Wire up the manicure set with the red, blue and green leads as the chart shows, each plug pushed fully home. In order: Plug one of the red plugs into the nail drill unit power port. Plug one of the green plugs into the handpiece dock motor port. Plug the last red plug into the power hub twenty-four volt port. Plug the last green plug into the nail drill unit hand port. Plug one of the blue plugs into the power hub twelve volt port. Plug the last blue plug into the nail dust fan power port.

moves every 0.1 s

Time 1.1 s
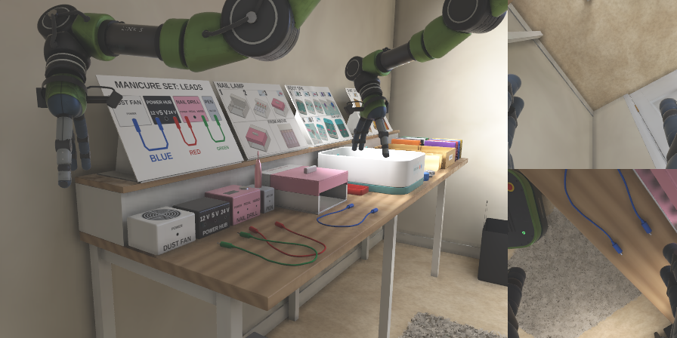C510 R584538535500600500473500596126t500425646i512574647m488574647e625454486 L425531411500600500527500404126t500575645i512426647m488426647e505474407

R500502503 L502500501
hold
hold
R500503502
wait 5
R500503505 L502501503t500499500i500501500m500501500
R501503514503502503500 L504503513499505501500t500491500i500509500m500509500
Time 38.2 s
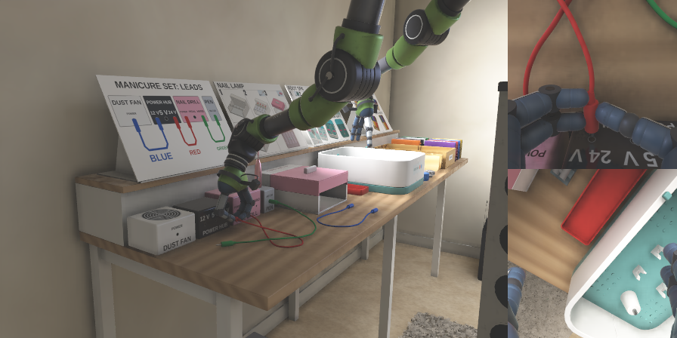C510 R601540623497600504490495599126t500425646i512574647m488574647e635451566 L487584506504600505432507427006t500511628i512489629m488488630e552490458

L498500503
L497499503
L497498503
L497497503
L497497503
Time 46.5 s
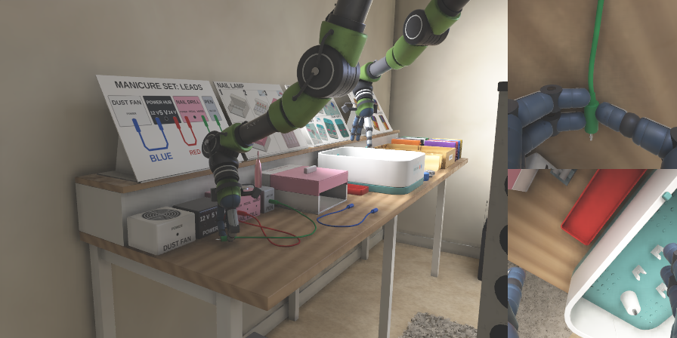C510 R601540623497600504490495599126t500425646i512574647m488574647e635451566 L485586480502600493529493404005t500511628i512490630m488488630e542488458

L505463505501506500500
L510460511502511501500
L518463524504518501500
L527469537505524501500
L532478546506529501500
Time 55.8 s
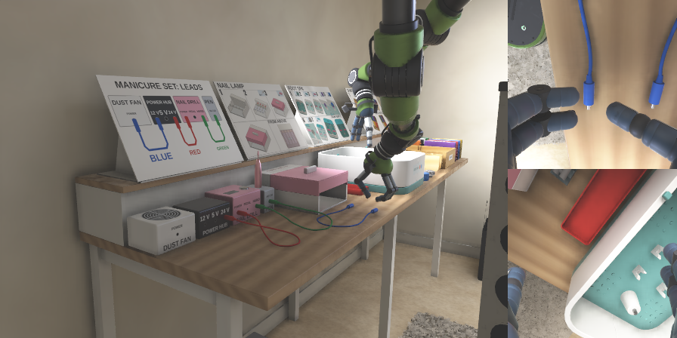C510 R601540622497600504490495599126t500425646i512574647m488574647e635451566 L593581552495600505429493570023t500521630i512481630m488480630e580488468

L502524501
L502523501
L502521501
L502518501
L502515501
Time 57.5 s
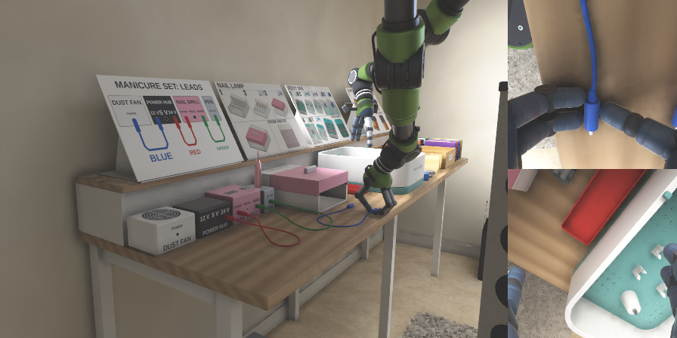C510 R601540622497600504490495599126t500425646i512574647m488574647e635451566 L593591552495600505429493570011t500514629i512486630m488486630e584484477

Lt500495500i500504500m500504500
L501506500t500501500i500500501m500500501
Lt500496498i500503499m500502499
Lt500492495i500506497m500506497
Lt500488493i500508496m500508496
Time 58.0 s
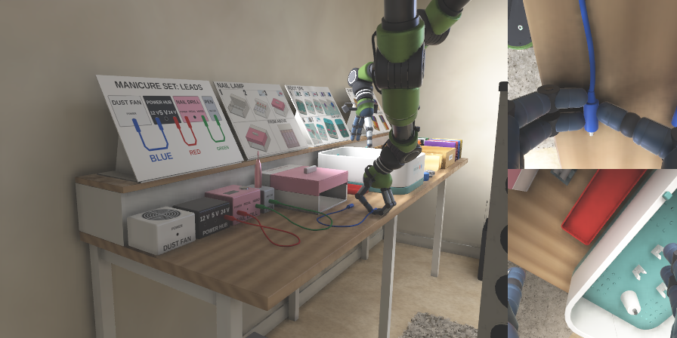C510 R601540622497600504490495599126t500425646i512574647m488574647e635451566 L593591552495600505429493570007t500511628i512488629m488488629e585484477

Lt500490493
L501504500i500508497m500508497
L500503500t500491494
L500502500
L501499500m500508496
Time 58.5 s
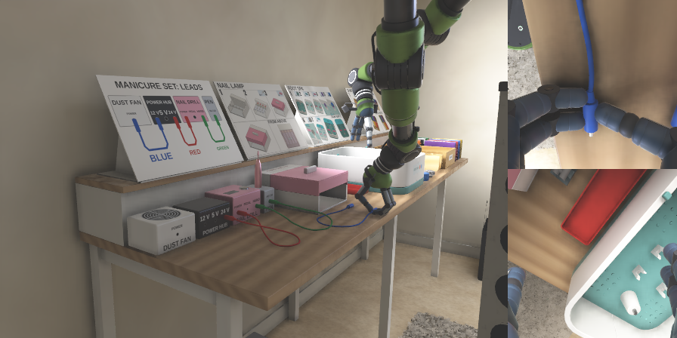C510 R601540623497600504490495599126t500425646i512574647m488574647e635451566 L593591552495600505429493570006t500510627i512488630m488488630e584484477

L501494500t500492496i500507497m500507497
L502485500t500494497i500506497m500506497
L502476500
L500468495
L496463488
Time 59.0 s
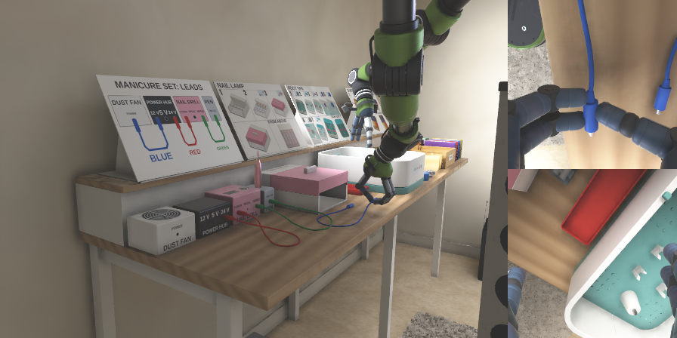C510 R601540623497600504490496599126t500425646i512574647m488574647e635451566 L593581551495600505429493570006t500511628i512488630m488488630e581488469

L491462476500497500500t500492496i500507497m500507497
L486463465500492500500t500491495i500508496m500508496
L483466456500486500500t500490494i500509496
L481469451500481501500m500509496
L480473448499477501500
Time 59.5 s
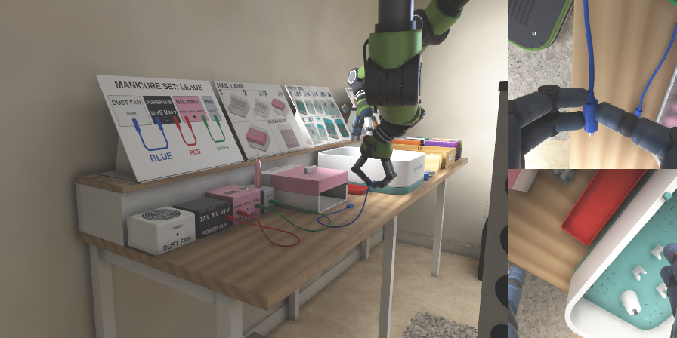C510 R601540622497600504490495599126t500425646i512574647m488574647e635451566 L585565534494600505418493556006t500510628i512488630m488488630e572493449

L479476447499474500500
L477479447499471500500
L476481446499469500500
L475483446499468501500
L474485446499468501500
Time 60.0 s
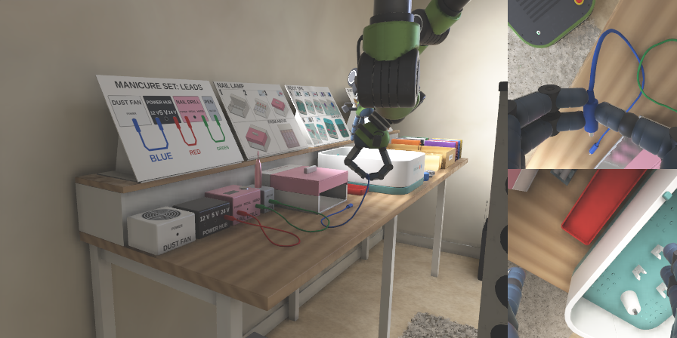C510 R601540622497600504490495599126t500425646i512574647m488574647e635450566 L574555510494600502401494515006t500510628i512488630m488488630e564493432

L474487447499468500500
L474488447501469499500
L473489446502470499500
L472490445504472498500
L470491446504472499500
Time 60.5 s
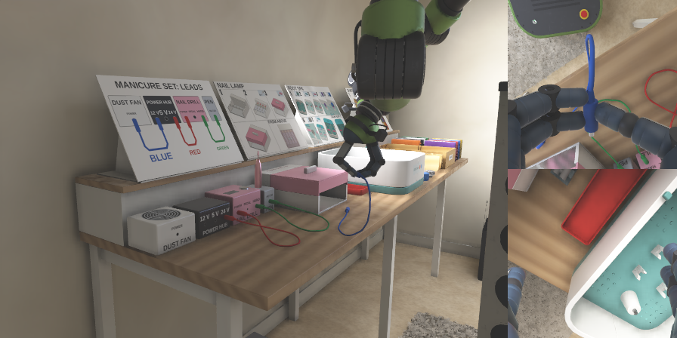C510 R601540622497600504490495599126t500425646i512574647m488574647e635450566 L561549486496600503405497469006t500510628i512488630m488488630e558489413

L468493449502471499500t500491495i500508496m500508496
L463496454497470500500t500493497i500506497m500506497
L457500460493470501500t500492495i500507496m500507496
L452505470492473501500t500491495i500508496m500508496
L447509480495479501500t500489493i500509495m500509495
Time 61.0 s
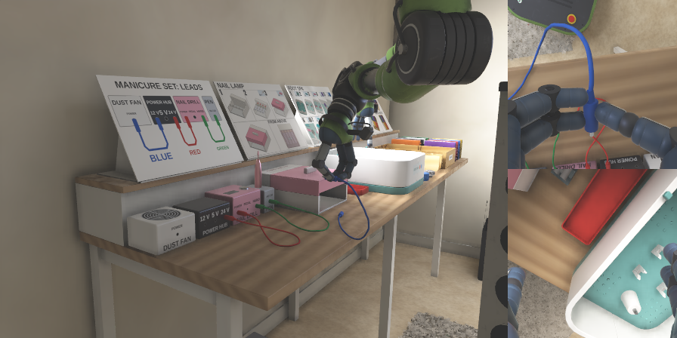C510 R601540622497600504490495599126t500425646i512574647m488574647e635450566 L542548468496600496427495432006t500511628i512488630m488488630e571484399

L444514490497486501500
L441518498
L442521507
L443523514
L444524520
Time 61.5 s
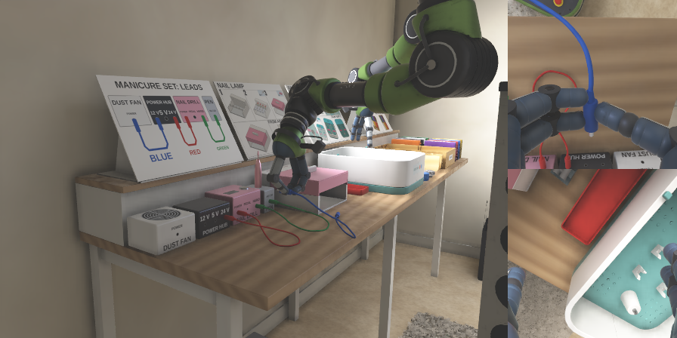C510 R601540622497600504490495599126t500425646i512574647m488574647e635450566 L516557469497600494434494425005t500510628i512488630m488488630e584489416

L446525523
L447525525
L447525526
L449526525
L451526524
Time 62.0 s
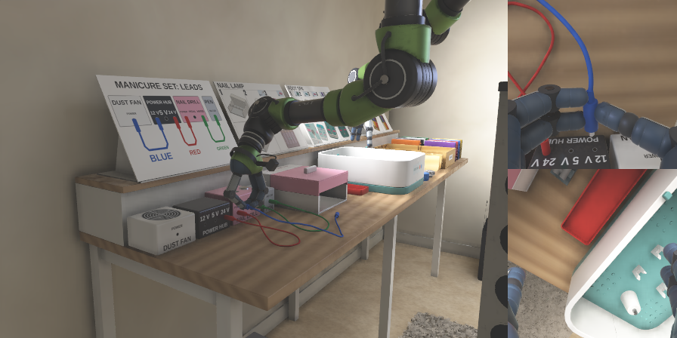C510 R601540622497600504490495599126t500425646i512574647m488574647e635451566 L492568480497600494434493425005t500510628i512488630m488488630e571493436

L457527522
L465528519
L475527515
L483525512
L489520509
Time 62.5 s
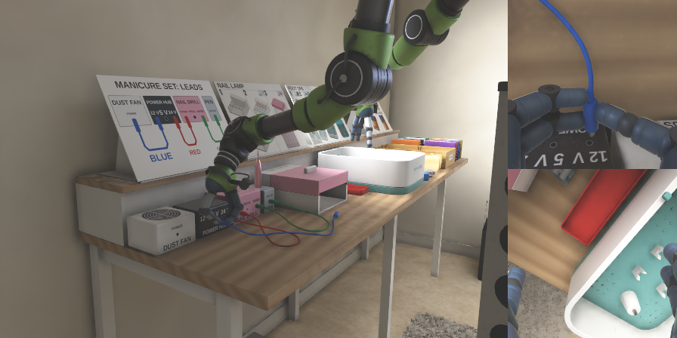C510 R601540623497600504490495599126t500425646i512574647m488574647e635451566 L478581487496600494434493426005t500510628i512488630m488488630e556492450

L492514507
L495508505
L498504503t500493496i500507497m500507497
Lm500506497
hold
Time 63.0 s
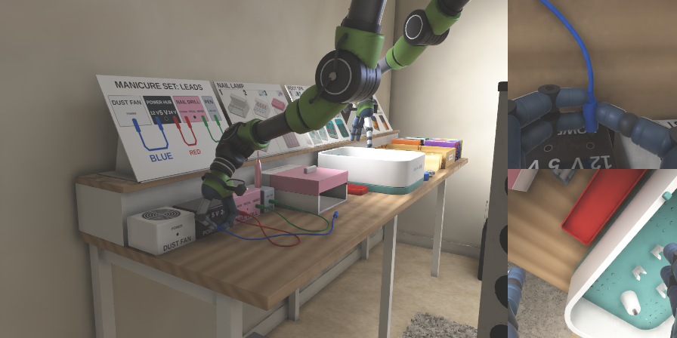C510 R601540622497600504490495599126t500425646i512574647m488574647e635451566 L476584489496600494434493426006t500511628i512488631m488488630e551491454

hold
L500499502
L498498503501501500500
L497498504
L497499503
L497500503
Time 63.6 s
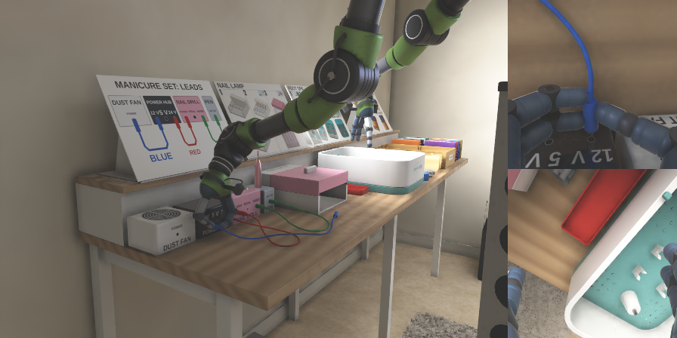C510 R601540622497600504490495599126t500425646i512574647m488574647e635451566 L475584490496600495433494426006t500510628i512488631m488488630e550491455

L497499503
L498498503
L498498503
L497498503
L496497503t500492495i500507496m500508496
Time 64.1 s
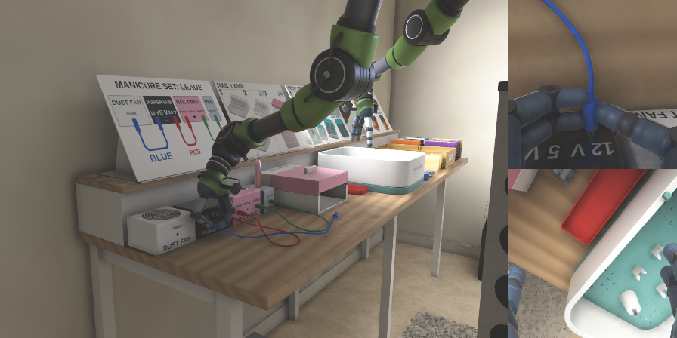C510 R601540622497600504490495599126t500425646i512574647m488574647e635451566 L473583491496600495433494426006t500510628i512488631m488488631e549490457

L496497504t500491494i500508495m500509495
L495497505t500490494i500509495m500510495
L494497506
L493497506
L493497506
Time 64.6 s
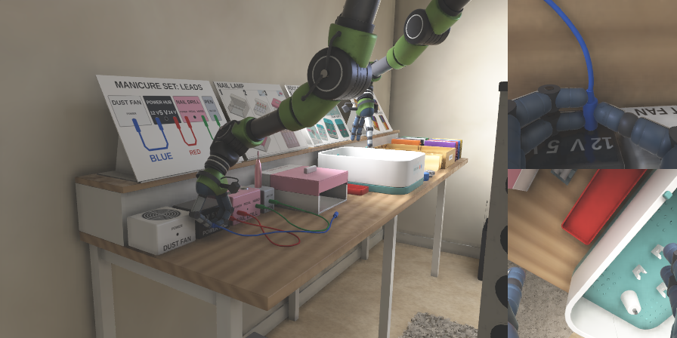C510 R601540622497600504490495599126t500425646i512574647m488574647e635451566 L472583492497600494433494426005t500510628i512488630m488488631e547489458

L492497507
L492497507
L493498506
L494498505
L495499505
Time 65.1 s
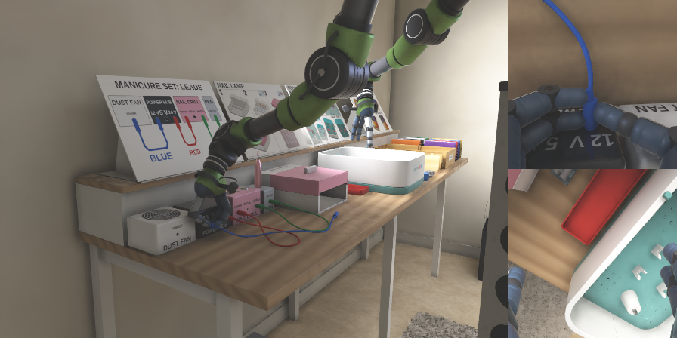C510 R601540622497600504490495599126t500425646i512574647m488574647e635450566 L471583492497600494433494426005t500510628i512488630m488488631e546489459

L497499503
L500500501
L502500500
L503500499
hold
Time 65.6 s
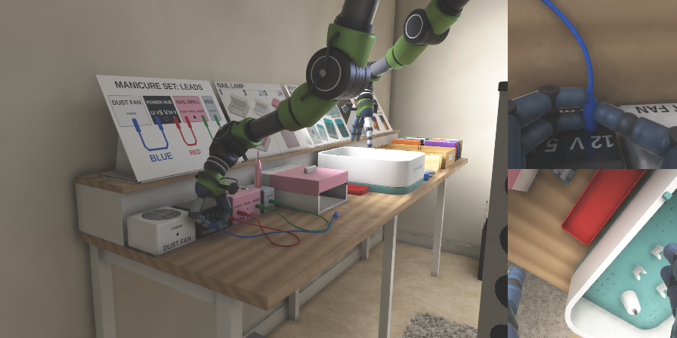C510 R601540622497600504490495599126t500425646i512574647m488574647e635450566 L471584492496600495433494426005t500510628i512488630m488488631e547489458

hold
hold
Lt500492495i500508496m500508495
Lt500499498i500502498m500502497
Lt500507501i500495499m500496499
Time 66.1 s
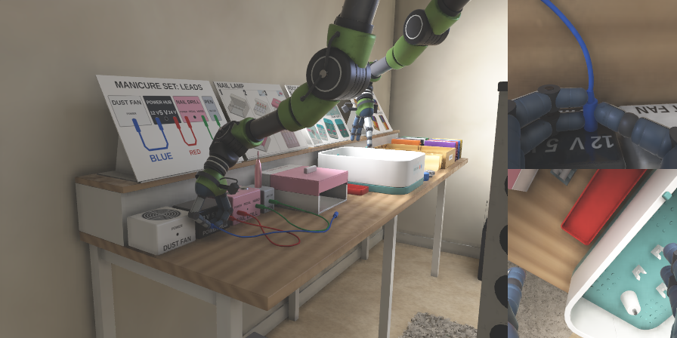C510 R601540623497600504490495599126t500425646i512574647m488574647e635451566 L472584492496600495433494426007t500511627i512487630m488487630e547490458

Lt500510502i500493500m500493500
Lt500510503i500493501m500493501
Lt500506502m500496501
Lt500502500i500498500
hold
L503495500
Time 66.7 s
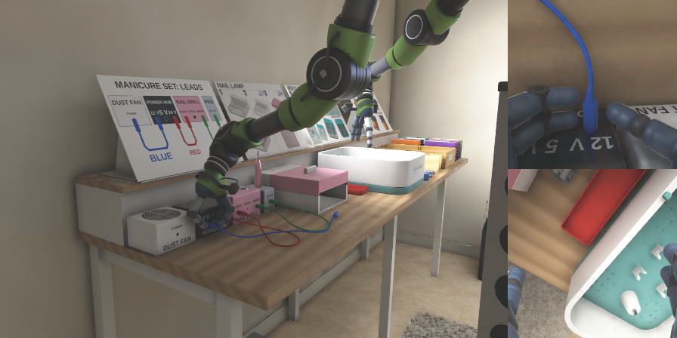C510 R601540622497600504490495599126t500425646i512574647m488574647e635451566 L472584492496600495433494426023t500521630i512480630m488481631e547490458

L504486499
L509478496
L517473490
L530477490500503500500
L543484498500507500500
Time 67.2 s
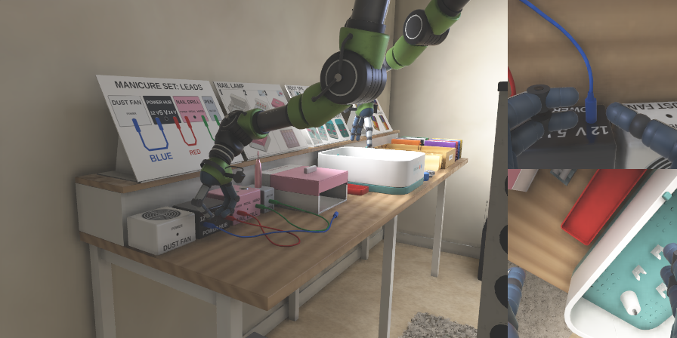C510 R601540623497600504490495599126t500425646i512574647m488574647e635451566 L477575490496600495432494427023t500520629i512480630m488481631e555492451

L553492509500511500500
L556497519499515500500
L556500525500517500500
L555502529500519500500
L554503530500520500500i500501500
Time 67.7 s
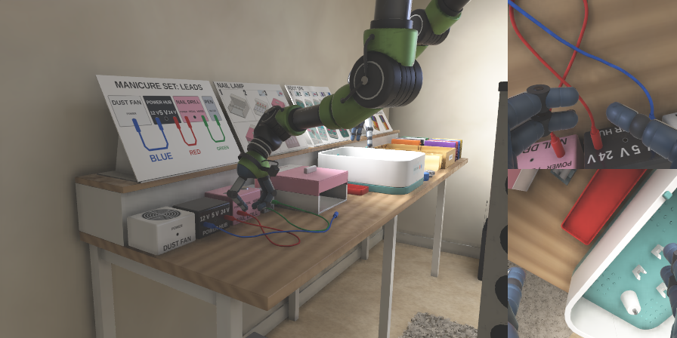C510 R601540622497600504490495599126t500425646i512574647m488574647e635451566 L500573497494600496418493443023t500521629i512480630m488481631e566494441

L553504531500522499500
L553504531501523499500
L553504532501524499500
L553504533501524499500
L553504533501523499500
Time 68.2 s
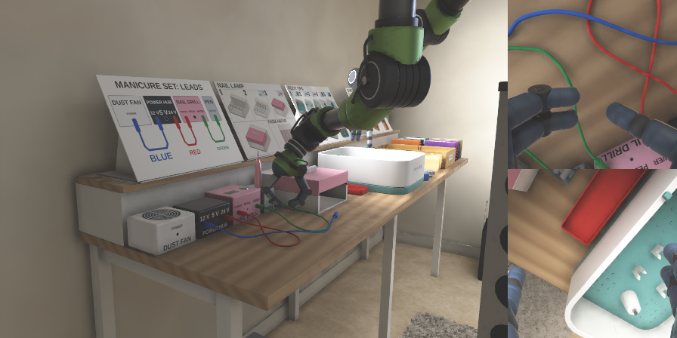C510 R601540622497600504490495599126t500425646i512574647m488574647e635451566 L523574511493600498403492475023t500521629i512481630m488481631e568494438

L553504533501523499500
L553504533500522500500
L552504533500521500500
L552504533500520499500
L550505532501517499500
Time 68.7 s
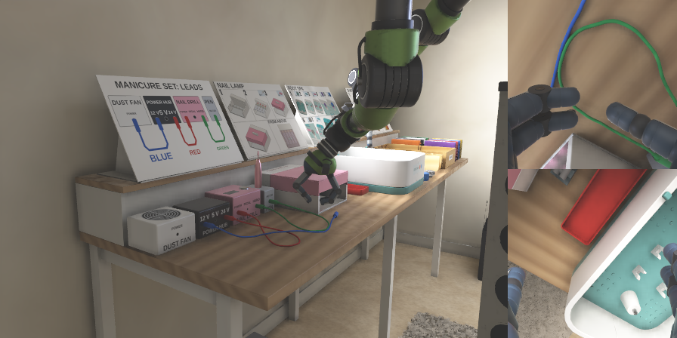C510 R601540622497600504490495599126t500425646i512574647m488574647e635451566 L545576525492600500401492508023t500521629i512481630m488481631e568493444

L546504529501514499500
L539504524500511499500
L532503519500508499500
L522503513500505499500
L513501508
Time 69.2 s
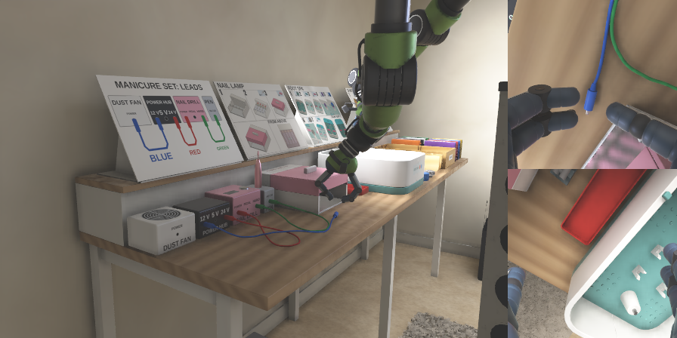C510 R601540623497600504490495599126t500425646i512574647m488574647e635451566 L562577536493600502403492524023t500521629i512481630m488481631e570493453

L505501502
hold
L501501500
hold
L500504502
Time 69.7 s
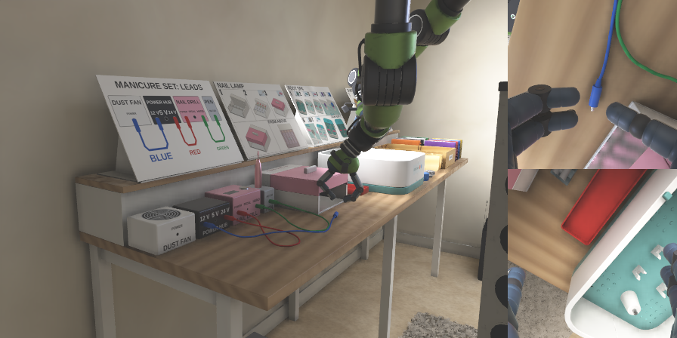C510 R601540622497600504490495599126t500425646i512574647m488574647e635451566 L563577536493600502403493525023t500521629i512481630m488481631e570493453

L498509506500499500500
L496516509500498500500
L496521509500497500500
L497523507
L499523504500498500500
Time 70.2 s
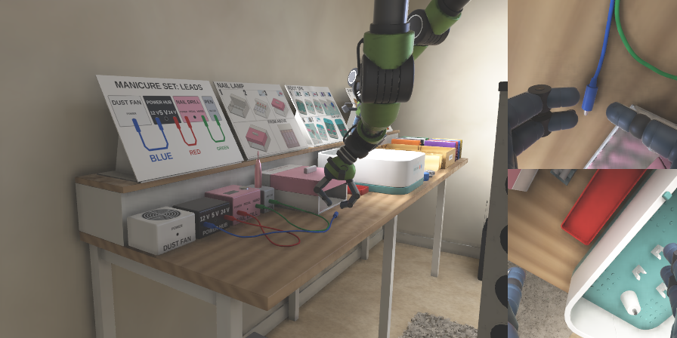C510 R601540623497600504490495599126t500425646i512574647m488574647e635451566 L561583539493600502403493522023t500521629i512481630m488481631e571491460

L500521502
L501518500
L501515500
L502512500
L502509500
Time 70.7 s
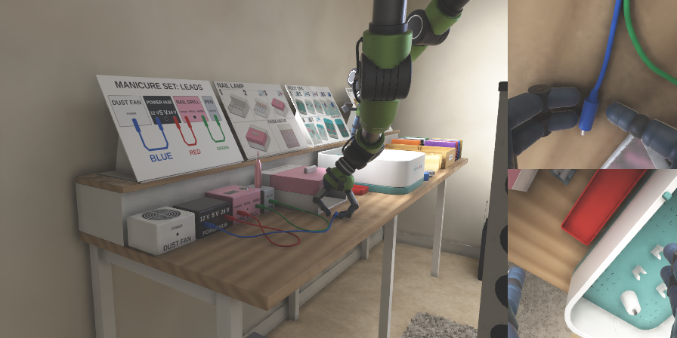C510 R601540622497600504490495599126t500425646i512574647m488574647e635451566 L560591539493600502403493521023t500521629i512481630m488481631e572490465

hold
Li500499501
L501504500
hold
Li500498502
Lt500495500i500504501m500504501
hold
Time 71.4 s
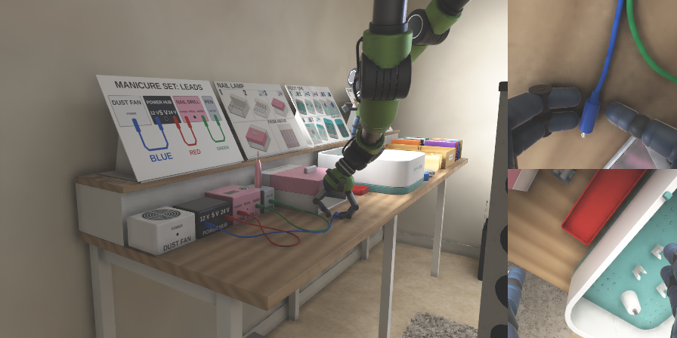C510 R601540622497600504490495599126t500425646i512574647m488574647e635450566 L561591540494600502403493521021t500520629i512482630m488482630e572490465

Lm500504501
Lt500496501i500504501m500504501
Lt500496501i500504501m500504501
Lt500496501i500504501m500504501
Lt500501500i500505500m500499500
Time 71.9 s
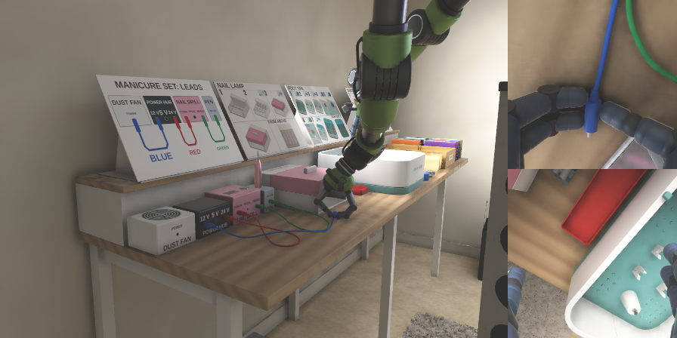C510 R601540622497600504490495599126t500425646i512574647m488574647e635451566 L560591540493600502403493521010t500514630i512488631m488487631e572490465

Lt500498498i500501499m500502499
Lt500493495i500504497m500505497
Lt500488493i500506496m500508496
L501503499t500488493i500507496m500508496
Li500507497
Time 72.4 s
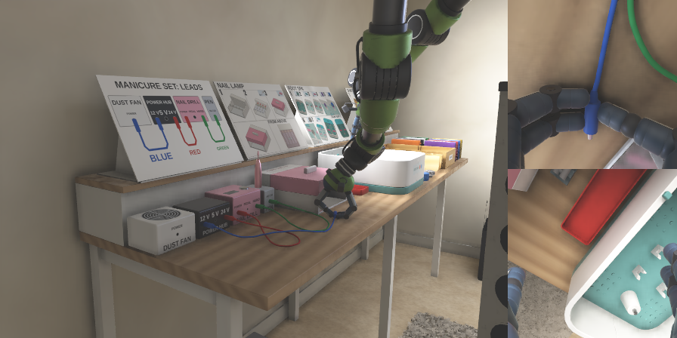C510 R601540622497600504490495599126t500425646i512574647m488574647e635451566 L561591540493600502403493521007t500512628i512489629m488488629e572490466

L501501499m500508497
Lt500490495
L501497500
L501492500t500494497i500505498m500506498
L502484500
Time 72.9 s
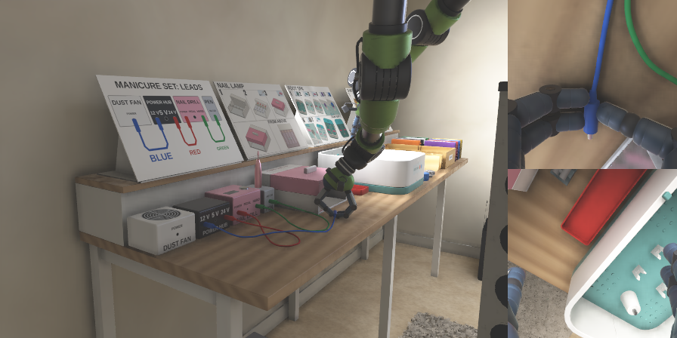C510 R601540623497600504490495599126t500425646i512574647m488574647e635451566 L560590540493600502403493521007t500512628i512489630m488488630e572490464

L502476500
L500469495
L496464487500499500500
L492466474499496500500t500493496i500506497m500507497
L487472460499493500500t500492495i500507496m500508496
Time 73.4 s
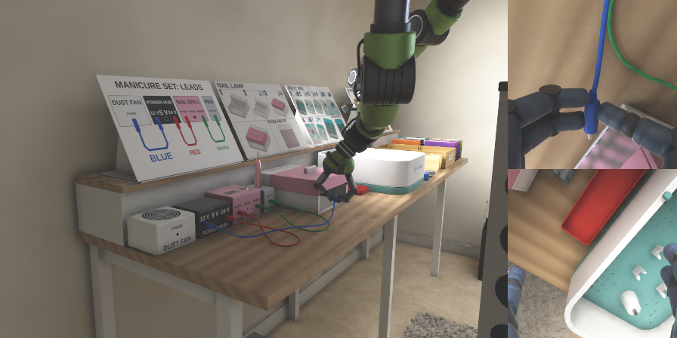C510 R601540623497600504490496599126t500425646i512574647m488574647e635451566 L559576535494600502402493520007t500512628i512489630m488488630e570493453

L483480450499490501500t500490494i500508495m500509495
L478486444500487501500
L474491445500485500500
L469494447500484500500i500508496
L465495450499483500500
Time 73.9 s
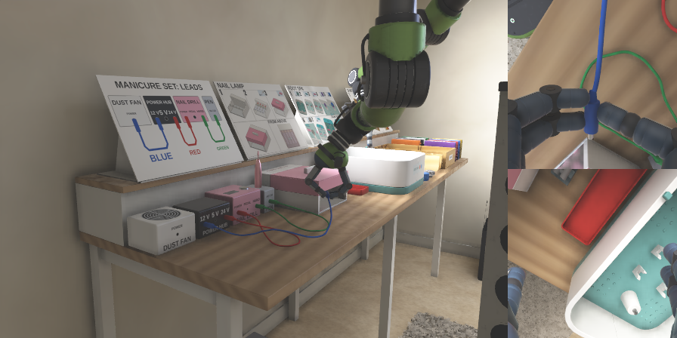C510 R601540622497600504490495599126t500425646i512574647m488574647e635451566 L548569512494600501400494500006t500512628i512489629m488488630e567493430

L461496452499481501500
L459497454499480501500
L457497455499480501500
L456498457499480501500
L455498458499480501500
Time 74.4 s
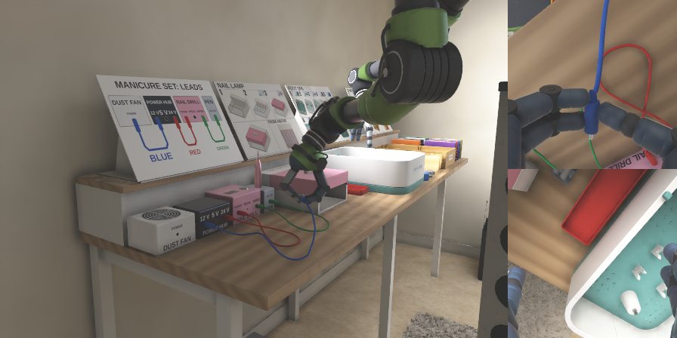C510 R601540622497600504490495599126t500425646i512574647m488574647e635450566 L529567492494600498404494471006t500512628i512489630m488488630e573491418

L454499460500480501500
L452499461500480501500
L451499462499481501500
L449500464499482501500
L448501466499483501500
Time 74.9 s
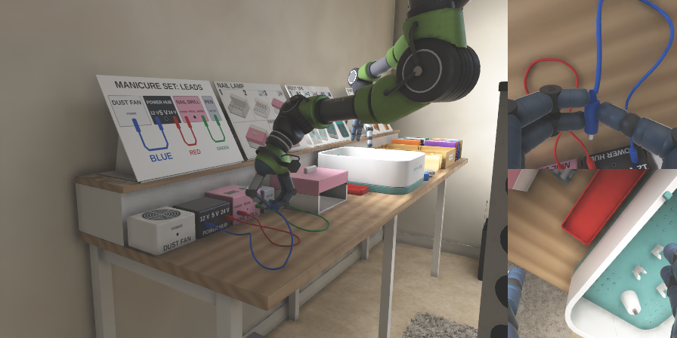C510 R601540622497600504490495599126t500425646i512574647m488574647e635450566 L507567474496600497417495444006t500512628i512489630m488488630e581491423

L446502469499484501500
L443503475499485501500
L440505483499487502500
L440509492499490502500
L442513501499494501500
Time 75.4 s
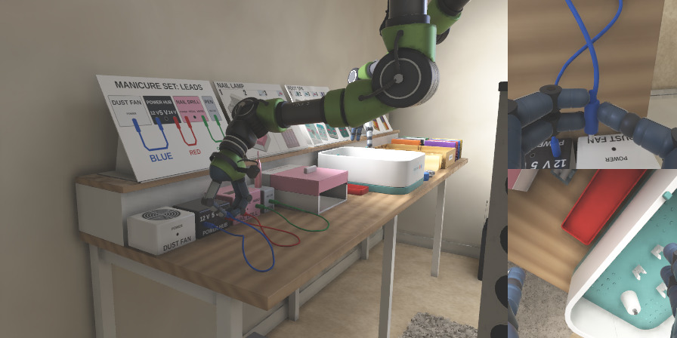C510 R601540622497600504490495599126t500425646i512574647m488574647e635450566 L481569464496600495431494428006t500512628i512489629m488488630e571493437

L450519507
L461525509
L474528509
L483526510
L489521509
